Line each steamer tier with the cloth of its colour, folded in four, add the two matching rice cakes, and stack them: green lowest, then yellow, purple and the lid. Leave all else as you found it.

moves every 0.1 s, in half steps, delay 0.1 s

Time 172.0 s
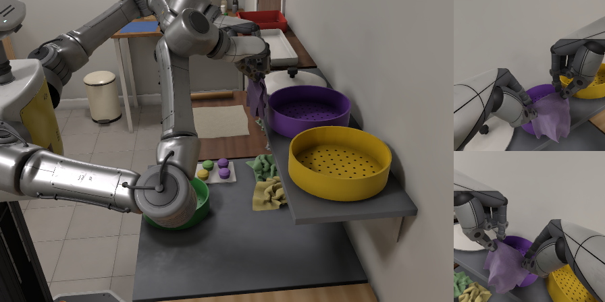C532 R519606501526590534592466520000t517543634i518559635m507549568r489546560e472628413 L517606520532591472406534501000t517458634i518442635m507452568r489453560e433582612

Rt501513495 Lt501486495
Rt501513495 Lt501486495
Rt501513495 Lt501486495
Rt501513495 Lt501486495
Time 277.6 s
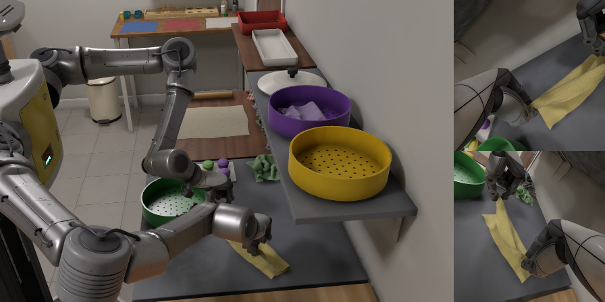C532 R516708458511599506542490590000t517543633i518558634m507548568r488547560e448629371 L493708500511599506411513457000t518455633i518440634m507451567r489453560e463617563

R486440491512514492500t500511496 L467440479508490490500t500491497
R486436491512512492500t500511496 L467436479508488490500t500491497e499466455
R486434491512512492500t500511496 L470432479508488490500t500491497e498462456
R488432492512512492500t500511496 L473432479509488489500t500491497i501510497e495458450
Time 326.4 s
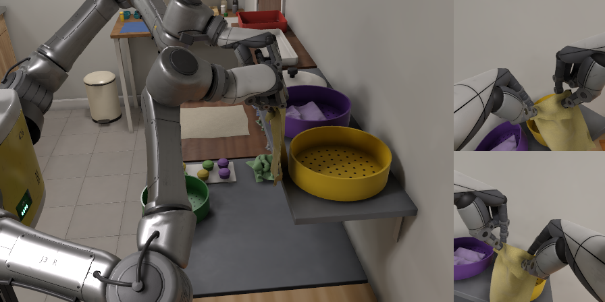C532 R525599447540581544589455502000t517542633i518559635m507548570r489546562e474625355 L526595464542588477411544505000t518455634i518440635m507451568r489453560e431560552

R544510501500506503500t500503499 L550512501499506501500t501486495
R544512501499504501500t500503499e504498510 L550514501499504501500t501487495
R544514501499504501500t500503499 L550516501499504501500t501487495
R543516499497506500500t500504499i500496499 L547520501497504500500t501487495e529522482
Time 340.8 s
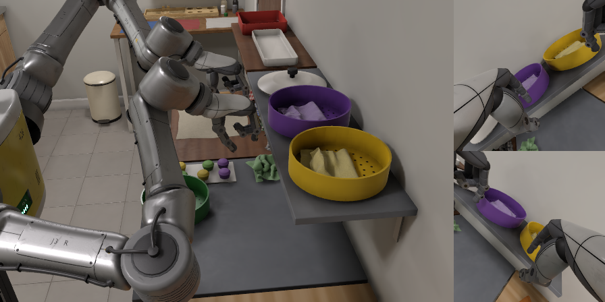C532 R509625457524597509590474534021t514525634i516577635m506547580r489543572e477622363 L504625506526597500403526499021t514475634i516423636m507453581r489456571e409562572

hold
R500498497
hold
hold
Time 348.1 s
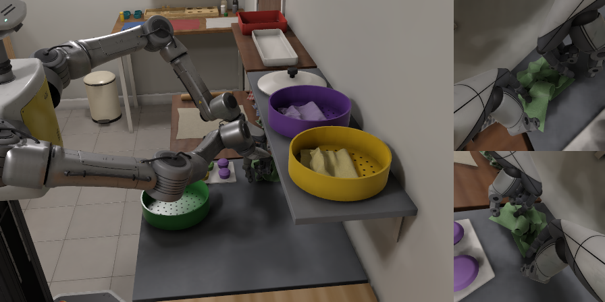C532 R520725560492600495581509558005t516535634i517566635m507547579r489544571e461657470 L522725590500600500401500512021t514475634i517424636m507453581r489456571e435616621

R499506499t500500501i499500500m500500501r500500501 L499506499
Rr500500501 L497504497
R496504496i499504501 Li499499500
Rt500499500
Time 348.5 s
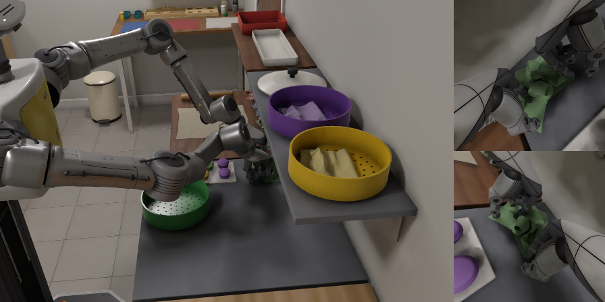C532 R521727561493600495581508558003t516535634i517564634m507547580r489543571e461658471 L522726590501600500401501511020t514475634i517424636m507453581r489456571e435618621

R497504497i499505502
hold
Ri499506502 Li500499500
R497504494 L496504498500500497500
R496506490i499508501 L494502497499500487500t500499500
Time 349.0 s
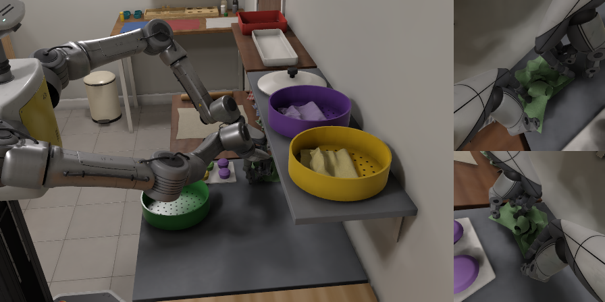C532 R521727561493600495581508558004t516535634i517563635m507547581r489543571e461658471 L522726590501600500401501511020t514475634i516424635m507453581r489456571e435619621

R496506487 L493498498497500479500
R497506484i499508501 L492498500496500471500
R497506481i498506501 L493498501497498473500
R497506479 L492500500
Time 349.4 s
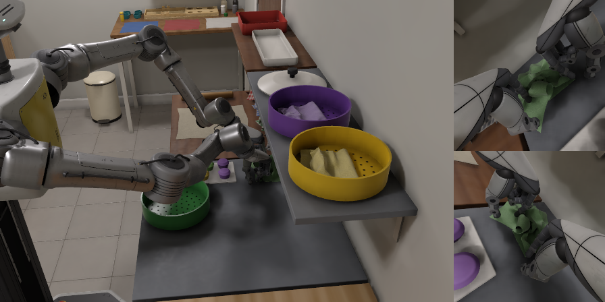C532 R520726560494600496581508559006t516535634i517567635m507547581r489543571e461659469 L521726590514599498402514511020t514475634i516424635m507453581r489456571e427628628

R497506479 L492500497499500493500t500501500
R497506479 L490502495
R495506480i499502501 L489502497t500502500
R495506480i499501501 L486500496t499504500
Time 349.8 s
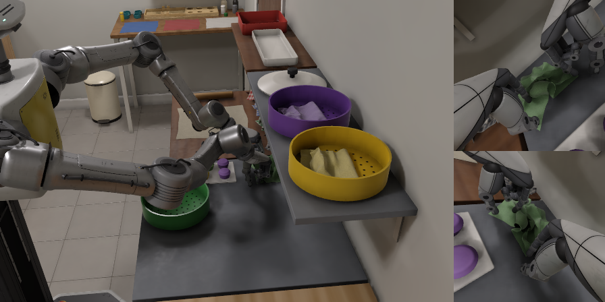C532 R520726557494600496581508558007t516535634i516570636m507547581r489543571e462660465 L520725590521598498403521511018t515472634i516424635m507453581r489456571e422633631

R494508478i499500501 L486500496
R494508478i500499500 L488500495t499505501
R494508478i500498500 L489500497t499505501
R494508478i500497499 L489500497
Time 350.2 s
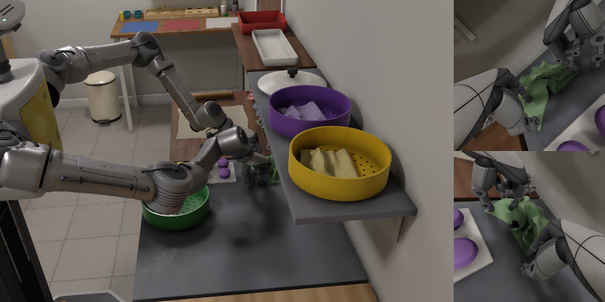C532 R519726554494600496581507559008t516535634i516571637m507547581r489543571e463660461 L518725589521598498403521511019t515473633i516424635m507453581r489456571e421633632

R494508478i500497499 L488502495t499505501
R494508481i500497499 L488502495
R494506481i500498500 L489502497t499505501
R495506480i500498500
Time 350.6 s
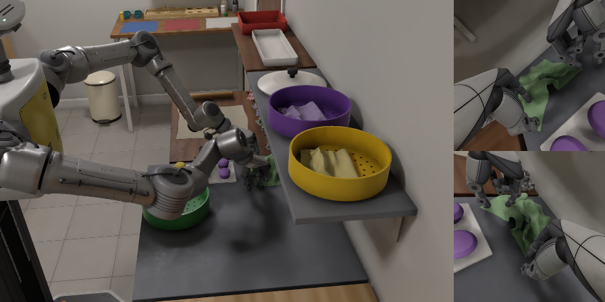C532 R519726551494600496581508558006t516535634i516567635m507547581r489543571e464661458 L516725589521598498403521511019t515474634i516424635m507453581r489456571e420633633

R495506480
R494506481 L496502498t499506501
R494506481
R494506478i499501500
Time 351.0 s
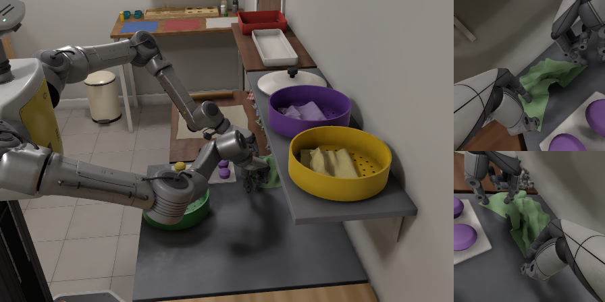C532 R518726548494600496581508558005t516535634i517565635m507547581r489543571e464662454 L516725589521598498403521511020t515474634i516424635m507453581r489456571e419633633

R495506480
R495506480
R495504480i499502501
R495504480e503496489
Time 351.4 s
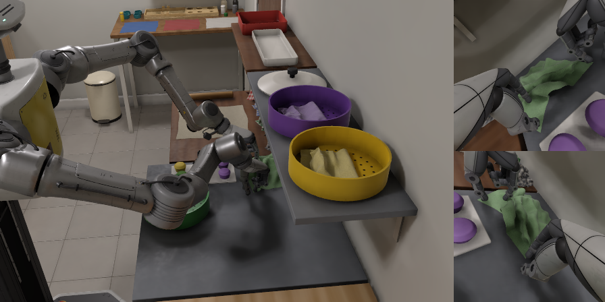C532 R517727545493600496581508558005t516535634i517565635m507547581r489543571e465662451 L516725589521598498403521511020t514475634i516424635m507453581r489456571e419633633

R495506480i499502501
R494506481i499502500
R495506483i499502500
hold
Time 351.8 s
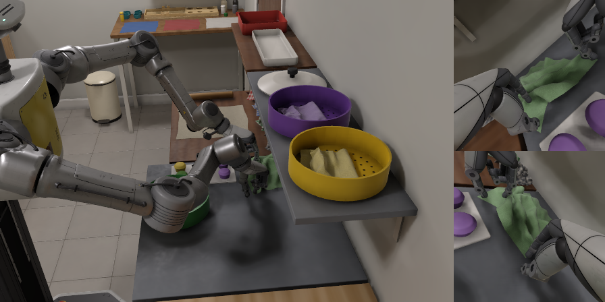C532 R517726542494600496581508558006t516535634i517566636m507547581r489543571e465662447 L515725589521598498403521511020t514475634i516424635m507453581r489456571e419633633

hold
R497506494
Ri499502500
R499502496500502500500t500497500i499505500 L496504498500498503500
R503492497500506497500i499507500 L497504500501490507500
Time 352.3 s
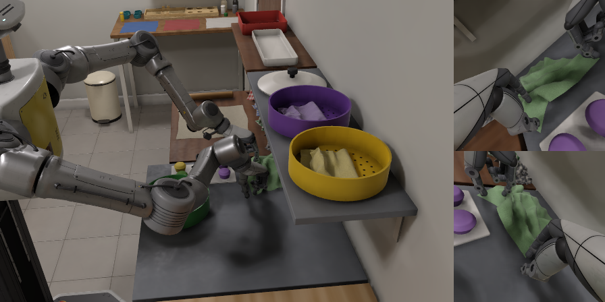C532 R517726541493600496581508558006t516535634i517566635m507547581r489543571e465662446 L515725589521598498403521511020t514475634i516424635m507453581r489456571e419633633

R507484502502508496500 L499504501501484513500t499505500
R510482505503510494500t499496500i499505500 L499504501501480513500e539472475
R515488508503512494500i500501500 L497504503501480513500
R523494514503514494500t499495500i500502500 L496504504501480510500
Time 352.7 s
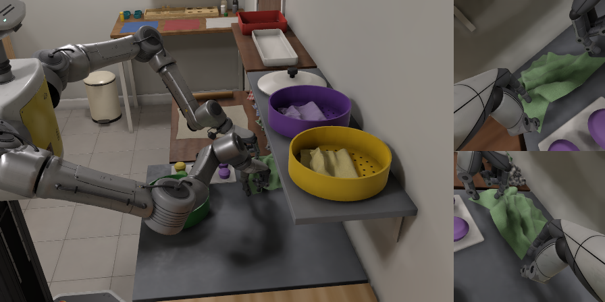C532 R519724542496600497585505553013t515530634i516573635m507547581r489543571e465662447 L516726589513599500401513499021t514475634i516424635m507453581r489456571e424628631

R529498520503514494500t499497500i500501500 L497502506501480510500
R529500520503516494500t499497500i500502500 L497504506500480508500
R522502512502514496500i500502500 L499504501501484507500t500499500i500503499m500500499
R510504505 L499504499501492507500t501493499i501507499m500500498r500500498
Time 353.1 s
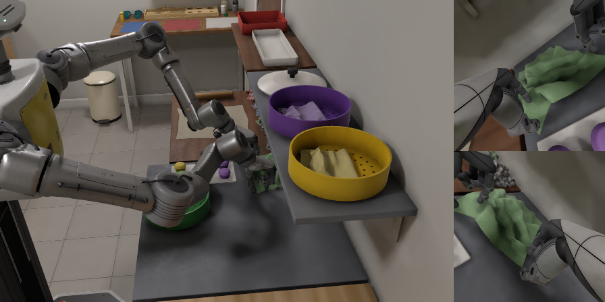C532 R525724546499600500590501544018t515527634i516574635m507547581r489543571e464663454 L515726591506600500401506485022t514477634i516424635m507453581r489456571e428624628

R503510500 L499504499500498506500t501489498i501510498m500500496r500500497
R499516499501502499500 L499504499500500506500t501490498r500500497
R499516499 L500502497500500506500t500494499i500504499m500500497r500500497
L500500497t499500501i499500501m500500497r500500497
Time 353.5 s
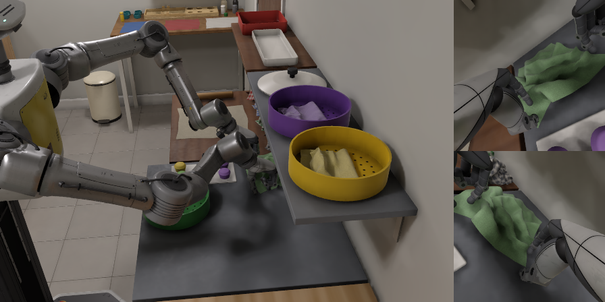C532 R526727547500600500591500541019t514526634i516575635m507547581r489543571e463664457 L515727591501600500401501483008t516468632i517433634m507453577r489456568e431622626

Lt499502501i499498501m500500497r500500497
Lm500500497r500499497
Lm500500499r500499499
R496498496500498497500 Lm500500501r500500501
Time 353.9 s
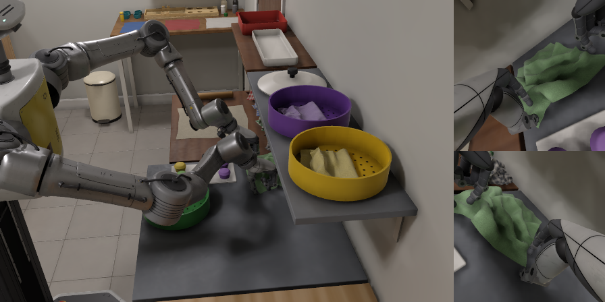C532 R526727547500600500591500541019t514525634i516575635m507547581r489543571e462664457 L515727591500600500401500483009t516468633i517433634m507453573r489456565e431621625

R493484495502492493500 Lt499502501m500500502r500500503
R493472495506488489500e510494469 Li499497501m500500503
R495470494508488488500 Lm500500503r500500502
R499478499508486488500 Lr500501502
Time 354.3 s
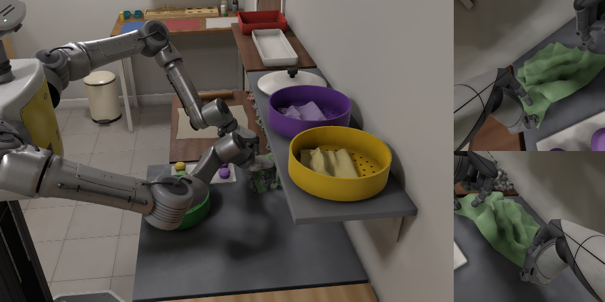C532 R526723546506600503588494546019t514526634i516575635m507547581r489543571e463664453 L515727591500600500401500483010t515469634i517432634m507453575r489456567e431621625

R504490510509480486500 Lm500500502
R512496516511476485500
R515498519512474484500 Lr500500501
R512500516512478486500
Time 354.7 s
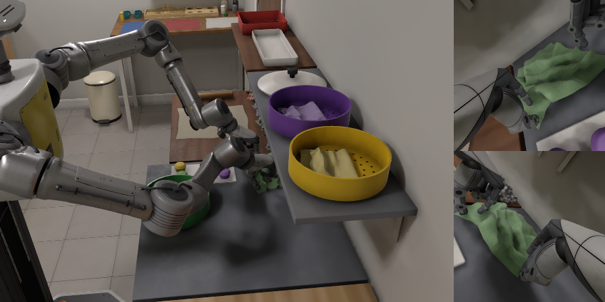C532 R528721549515598511579482558019t514526634i516575635m507547581r489543571e464665448 L515727591500600500401500483011t515469634i516432635m507453578r489457569e431621625

R507506507507488493500 Lm500500501
R501512501
R499520499
R497520500
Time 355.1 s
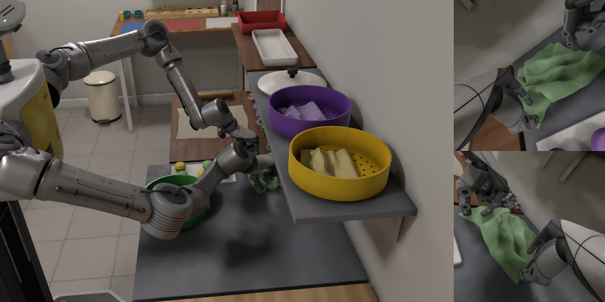C532 R529723551518597516574476563019t514526634i516576635m507547581r489543571e463667448 L515727591500600500401500483011t515469634i516432635m507453578r489456569e431621625

R499512499
hold
hold
R496502493
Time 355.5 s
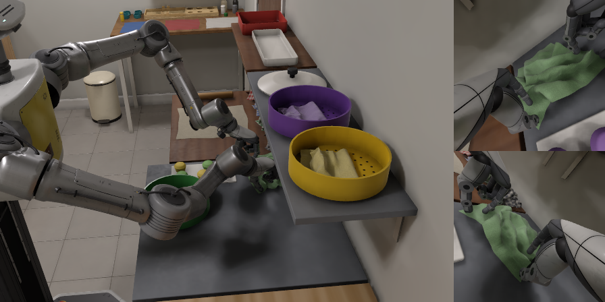C532 R529725551518597516574476563018t515527634i516576635m507547581r489543571e462668449 L515727591500600500401500483011t515470634i516431635m507453578r489456569e431621625

R492502488
R489502485
R487502485t499497500
R487502485t499496500
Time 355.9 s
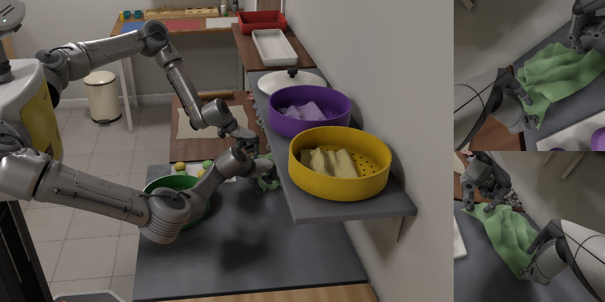C532 R528725550518597516574476563017t515528634i516576635m507547581r489543571e462669447 L515727591500600500401500483011t515470634i516431635m507453578r489456569e431621625

R487500485
R489500485t499494501
R489502485
R488502487
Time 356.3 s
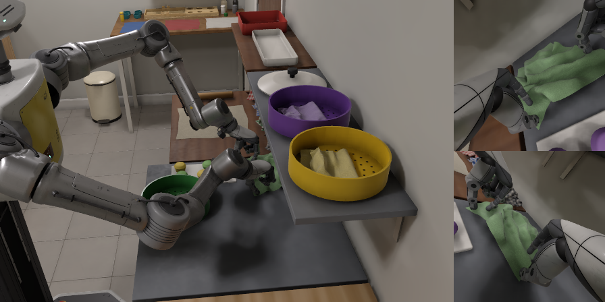C532 R526725547518597516574476563019t515526634i516576635m507547581r489543571e461670443 L515727591500600500401500483011t515470634i516431635m507453578r489456569e431621625

R488502487499500501500e502496490
R493504490494500505500t499495501e510480502
R499506496491500511500
R503506500488500514500
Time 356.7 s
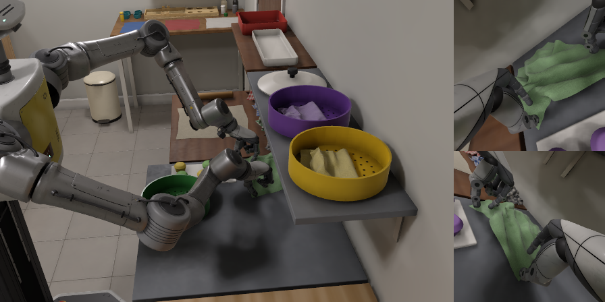C532 R524726546516598514574479564018t515527634i516576635m507547581r489543571e462669441 L515727591500600500401500483011t515470634i516431635m507453578r489456569e431621625

R503508500487500515500
R501508499488500514500t499494501
R500508497489500512500
R499508499489500512500
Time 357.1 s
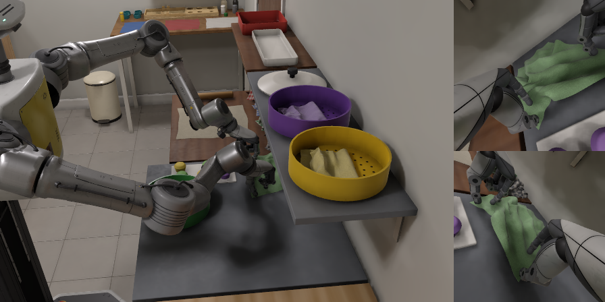C532 R525726546506600506576492565018t515527634i516576635m507547581r489543571e465662446 L515727591500600500401500483011t515470634i516431635m507453578r489456569e431621625

R499508499491500511500
R499506499494500505500t499494501
Rt499494501
hold
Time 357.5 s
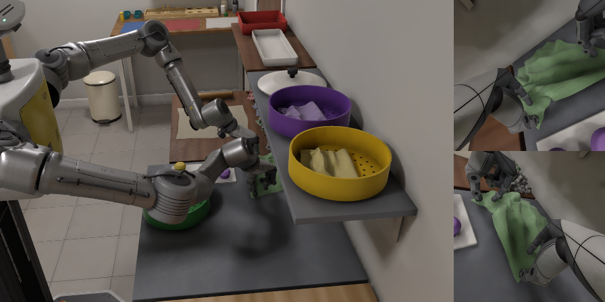C532 R525727546500600500576500565020t514525634i516575635m507547581r489543571e466658451 L515727591500600500401500483011t515470634i516431635m507453578r489456569e431621625

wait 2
Rt500501500 Lr500500501
Rt500506499i500495499m500500498r500500499 Lt500502500i500497500m500500501
Rt501511498i501491498m500500496r500500497 Li500496501m500500502r500500502
Rt501512498i501491498 Lt500503501i500495501
Rt501509498i501493499m500500497r500500497 Lt500501501i500498501
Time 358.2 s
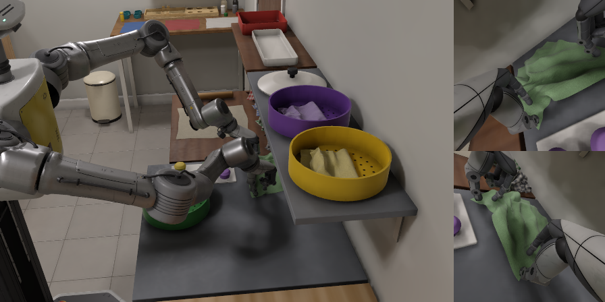C532 R525727546500600500576500565012t515530633i517569634m507547578r489544569e466658451 L515727591500600500401500483012t515470634i517430635m507453580r489457571e431621625

Rt500505499m500500497r500500497 Lt500497500i500501500
Rt499504500i500497500m500500497r500500497 Lt501492499i501506499m500500497r500500497
Rt499503500i500497500m500500497r500500497 Lt501492498i501507498
Rt499503500i500497500m500500497r500501497 Lt500493498i500507498m500500496r500500497
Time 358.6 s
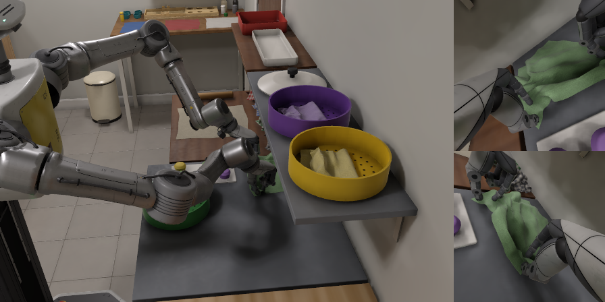C532 R525727546500600500576500565002t517538632i518564634m507547574r489544566e466658451 L515727591500600500401500483008t516467634i517432635m507453579r489456570e431621625

Rt499503499i500496499m500500497r500501497 Lt500494499i500505499m500500497r500500497
Rt499503500m500500497r500501497 Lt500496499m500500497r500500497
Rt499503499i500497499m500500497 Lt499497500i500503500m500500497r500500497
Rt499502500m500501497r500501498 Lt499497499i500503499m500500497r500500497
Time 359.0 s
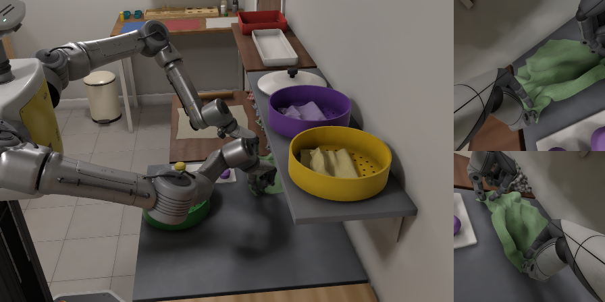C532 R525727546500600500576500565000t517541632i518561633m507547570r489545562e466658451 L515727591500600500401500483000t517460632i518438633m507453574r489456566e431621625

Rt499502500i500498500 Lt499497499m500500497r500499497
Rt499502500r500502499 Lt499497499i500503499m500500497r500499497
Rt499502500 Lt499498500i500502500m500500497r500499497
Rt499503500i500497500 Lt499498500m500499497r500499498
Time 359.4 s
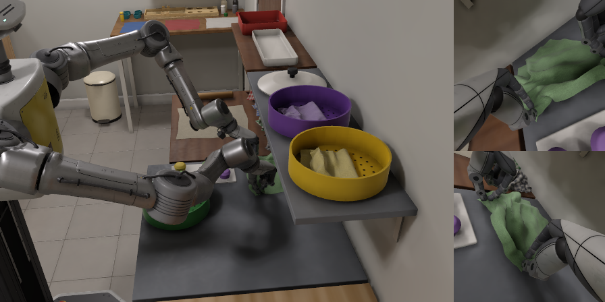C532 R525727546500600500576500565000t517542632i518559633m507548568r489546560e466658451 L515727591500600500401500483000t517458631i518442632m507453571r489455563e431621625

Rt499503499 Lt499498500
Rt500503499 Lt499498500i500501500r500498499
Rt500504499i501496499 Lt499498500i500502500m499499499
Rt500504499i501496499 Lt499498500
Rt500504499 Lt499497499i500503499
Rt500505499 Lt500496499
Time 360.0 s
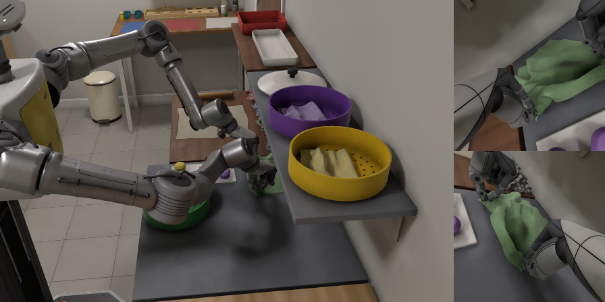C532 R525727546500600500576500565000t517543633i518559634m507548568r489547560e466658451 L515727591500600500401500483000t518457632i518442633m507451568r489453560e431621625

Rt500506498i501494498 Lt500495498i501505498
R496498498t500509497i501492497 L499494499t500493498i501507498
R497492497t500509497i501491497 L499488499t500492498
R497486497t500509497 L499484499t500494498
R497482497500502500500t500509497 L499482496t500493498i501507498
R498480491500506500500t501510497i502491497 L500480492t500492497i501508497
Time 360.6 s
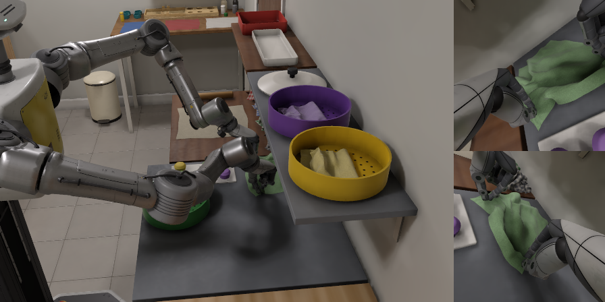C532 R525726546500600500576500565000t517543633i518559634m507548568r489547560e467658450 L515726591500600500401500483000t518455632i518443633m507451568r489453560e431620625

R497480484500512500500t501510497 L502480487t499503502i499497502m500502513r500503511
R497480473500516500500t501510497 L507480481t500501502i500499502
R496480469500516500500t500510497i501490496e505494479 L508480476
R497486479500510500500t500510497i501489496 L507486483t500497500i500504500m500499503
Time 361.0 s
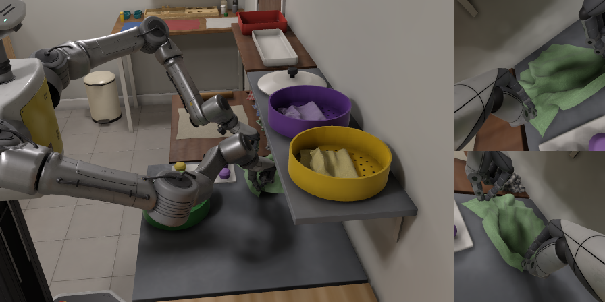C532 R524722543500600500581500559000t517543633i519559634m507548568r489547560e467657447 L516722589500600500401500483000t517457634i518441635m507454577r489456568e432617624

Rt500510496 Lt500496499i500505499m500499500
Rt501510496 Lt501490497i502510496m500500497r500500497
Rt501511496 Lt501489497i502511496m500500496
R497498497t501511496 Lt501495499i501504499r500500497
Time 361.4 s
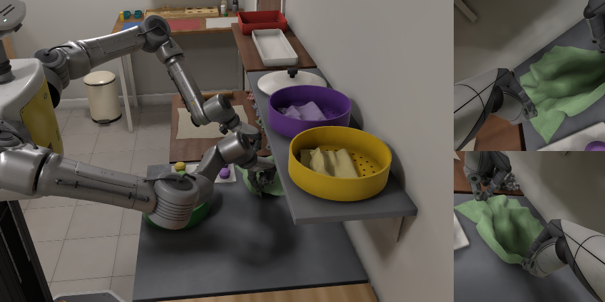C532 R524721541500600500583500556000t517543633i518559634m507548568r489547560e468656445 L517721587500600500401500483000t517456634i518444636m507453580r489456571e433616623

Rt501511496 Lt500496499m500500497r500500497
Rt501511496 L493496498500492500500t500499499i500502499m500500499r500500499
Rt501511496 L486498502500482500500t500499499i500501499m500500502r500500502
Rt501511496 L484500503500476500500t499504500i499496500m500500504r500500504
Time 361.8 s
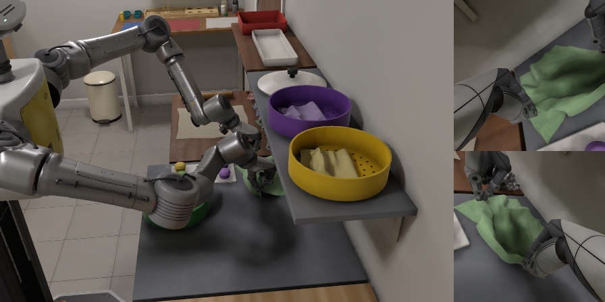C532 R524721541500600500583500556000t517543633i518559634m507548568r489547560e468656445 L517720587500600500402500481000t517456635i518443636m507453575r489456567e433616624

Rt501511496 L484502503500474500500t500502500i500498500m500500504r500500504
Rt501511496 L487502501501474499500t499504500i499496500
Rt501511496 L490502501501474499500t499506500i499494500
Rt501511496 L492506500500482500500t499509500i499491500
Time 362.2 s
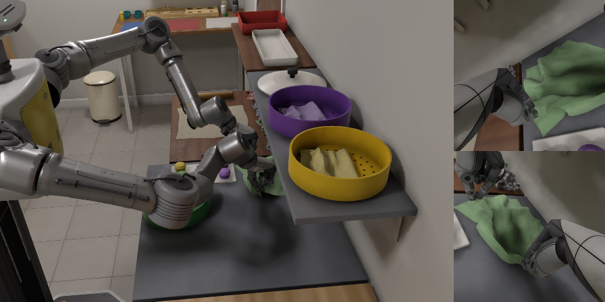C532 R524721541500600500583500556000t517543633i518559634m507548568r489547560e468656445 L514721588500600500407500464000t517459634i518440636m507453580r489456571e433618624

Rt501511496 L493510501501490501500t498510500i499489500
Rt501511496 L494512500501494501500t498511500i499488500e512508489
Rt501511496 L496512498500496500500t499509500e510508491
Rt501511496 L497514497i500494500
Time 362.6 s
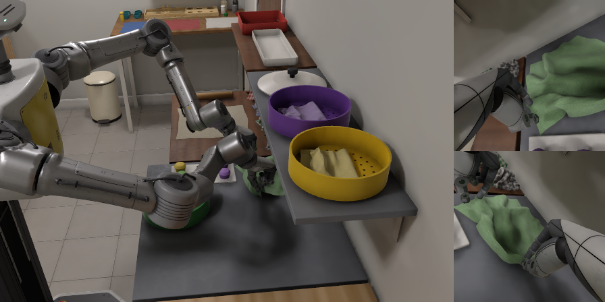C532 R524721541500600500583500556000t517543633i518559634m507548568r489547560e468656445 L513723589500600500411500455012t515470634i516429635m507453580r489456571e434619623

Rt501511496 L499514499500498500500
R499496499t501511496 L499510499i500499500
Rt501511496 L499506499
Rt501511496
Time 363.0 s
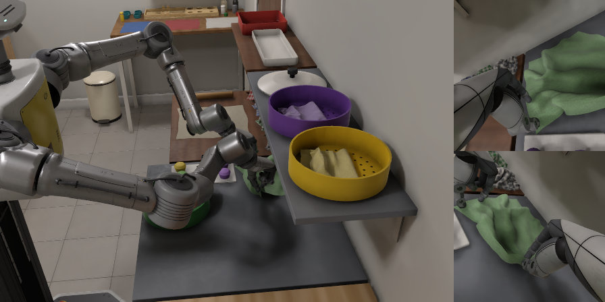C532 R524721541500600500583500556000t517543633i518559634m507548568r489547560e468656445 L513726589500600499412500453021t514475634i517423635m507453580r489456571e435622622

Rt501511496 L497504497
Rt501511496
Rt501511496
Rt501511496
Rt501511496
Rt501511496 Lt501498500i500501500
Rt501511496 Lt500496499i500503499
Rt501511496 Lt501492499i501507499m500500498r500500498
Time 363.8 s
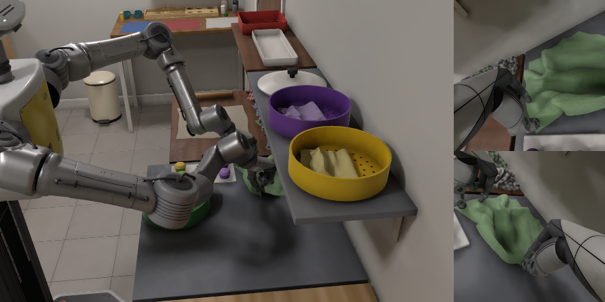C532 R524721541500600500583500556000t517543633i518559634m507548568r489547560e468656445 L513727588500600500412500453020t514475634i516424635m507453580r489456571e435622622

Rt501511496 Lt501489498i501510498m500500496r500500497
Rt501511496 Lt500491499r500500497
Rt501511496 Lt500493499i500506499m500500497r500500497
Rt501511496 L497502500t499496499i500504499m500500497r500500497
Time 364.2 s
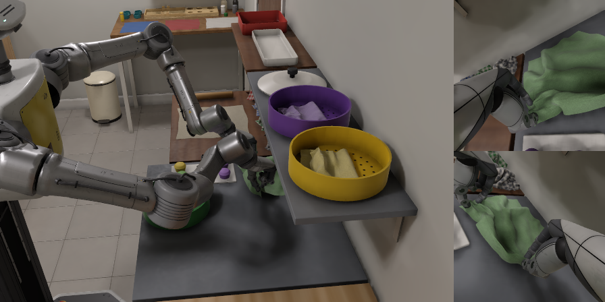C532 R524721541500600500583500556000t517543633i518559634m507548568r489547560e468656445 L513727588500600500412500453006t516465633i517433633m507453576r489456568e435622622

Rt501511496 Lt499496499i500504500m500500497r500500497
Rt501511496 Lt499497500m500500497r500500497
Rt501511496 Lt499498500m500500497r500499497
Rt501511496 Lt499497500i500503500m500500497r500499497
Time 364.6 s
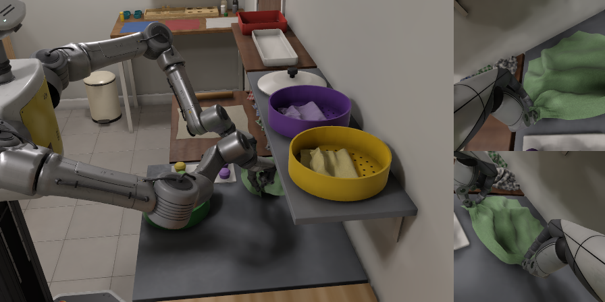C532 R524721541500600500583500556000t517543633i518559634m507548568r489547560e468656445 L513727589500600500412500453000t517461632i517437633m507453572r489456565e435622622

Rt501511496 Lt499497499m500500497r500499497
Rt501511496 Lt500496499i501504499m500499497
Rt501511496 Lt500496499r500499498
Rt501511496 Lt499497500
Rt501511496 Lt499498500m500499499r500499499
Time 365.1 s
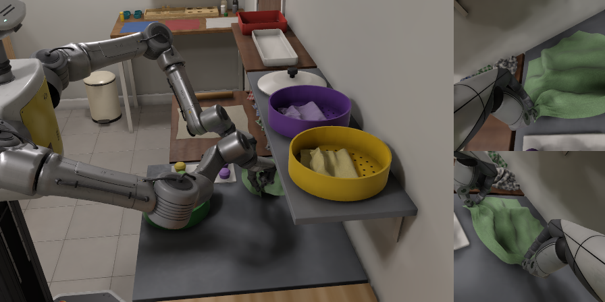C532 R524721541500600500583500556000t517543633i518559634m507548568r489547560e468656445 L513727589500600500412500453000t517458632i518440633m507452568r489454561e435622622

Rt501511496 Lt499498500i500502500
Rt501511496 Lt499498500
Rt501511496 Lt499498500i500503500
Rt501511496 Lt499497499i500503499
Rt501511496 Lt499497499i500504499
Rt501511496 Lt500496499
Rt501511496 Lt500496499
Rt501511496 Lt500496499
Rt501511496 Lt500495499i501505499
Rt501511496 L496496498t500492497i501508497
R499498496t501511496 L496492498t500491497
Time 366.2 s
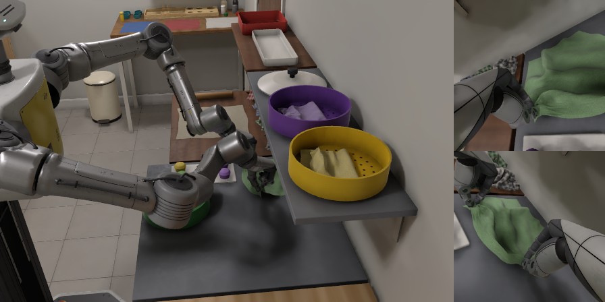C532 R524721541500600500583500556000t517543633i518559634m507548568r489547560e468656445 L513727589500600500412500453000t517457633i518441634m507451567r489454560e435622622

R500496494t501511496 L499486499t500491497i501509497
R500496492t501511496 L500482497t500491497
R499496490t501511496 L503480494501504499500t500491497
R499498487t501511496 L505480490501510499500t501490497
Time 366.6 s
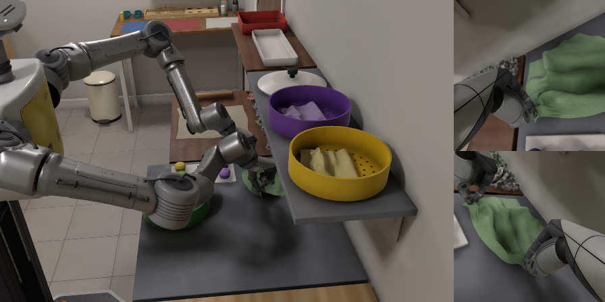C532 R525721540500600500583500556000t517543633i518559634m507548568r489547560e468656444 L513725588500600500411500454000t517457633i518442634m507451567r489454560e434621622

R501498483t501511496 L508480485500514500500t501490497i502509497
R502498479t501511496 L511480479500514500500t501490497
R499498484t501511496 L508486482500510500500t501490496i502510496
R498498491t501511496 L502492490t500490496
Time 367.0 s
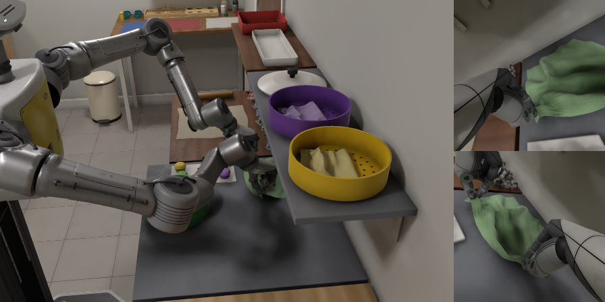C532 R525721537500600500583500556000t517543633i518559634m507548568r489547560e468656441 L515721585500600500407500462000t517457633i518441634m507451567r489454560e434618622

Rt501511496 Lt500490496
Rt501511496 Lt500490496
Rt501511496 Lt500490496
Rt501511496 Lt500490496
